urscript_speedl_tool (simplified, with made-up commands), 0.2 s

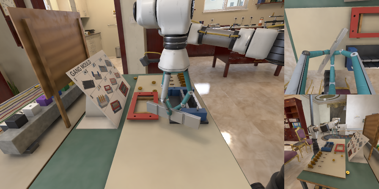R 80 275 384, 0 100 0, 59 0 81, 3, tips 0 -10 197, 3 6 196, -3 6 196. Base. Camera 417, -3 47 88, 100 6 0

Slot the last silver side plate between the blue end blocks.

speedl(in_tool([0.039, 0.131, -0.002, 0.01, -0.03, -1.24]), a=5)
rq_move(167)
set_thumb([0.000, 0.000, 0.000])
set_index([0.000, 0.000, 0.000])
set_middle([0.000, 0.000, 0.000])
set_base([0.000, 0.000, 0.00])
